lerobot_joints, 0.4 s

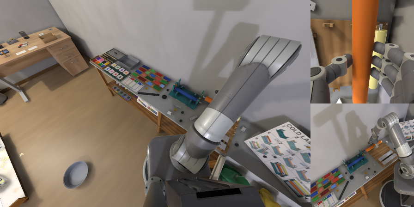R joints 42 36 -11 109 10 32 -30, 422 -435 153, 13 -11 -99, 71 -68 17, 34, tips 0 -30 175, 30 27 177, 0 27 178, -30 27 178. Torso joints 846. Base. Camera 10 151 897, 54 -4 -84, -8 -100 0
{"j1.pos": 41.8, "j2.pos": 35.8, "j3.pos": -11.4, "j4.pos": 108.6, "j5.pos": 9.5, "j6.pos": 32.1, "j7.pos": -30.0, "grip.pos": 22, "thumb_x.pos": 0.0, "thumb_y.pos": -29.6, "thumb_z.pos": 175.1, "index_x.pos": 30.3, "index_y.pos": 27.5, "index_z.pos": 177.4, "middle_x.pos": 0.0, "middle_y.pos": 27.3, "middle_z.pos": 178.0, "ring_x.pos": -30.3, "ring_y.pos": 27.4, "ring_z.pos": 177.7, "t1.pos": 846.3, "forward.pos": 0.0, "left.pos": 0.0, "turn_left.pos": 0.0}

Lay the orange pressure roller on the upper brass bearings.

{"j1.pos": 28.6, "j2.pos": 36.2, "j3.pos": -14.7, "j4.pos": 104.9, "j5.pos": 5.4, "j6.pos": 39.5, "j7.pos": -18.9, "grip.pos": 13, "thumb_x.pos": 0.0, "thumb_y.pos": -5.5, "thumb_z.pos": 166.1, "index_x.pos": 30.3, "index_y.pos": 15.4, "index_z.pos": 174.1, "middle_x.pos": 0.0, "middle_y.pos": 14.3, "middle_z.pos": 174.5, "ring_x.pos": -30.3, "ring_y.pos": 15.2, "ring_z.pos": 174.3, "t1.pos": 846.6, "forward.pos": 0.1, "left.pos": 0.0, "turn_left.pos": 0.0}
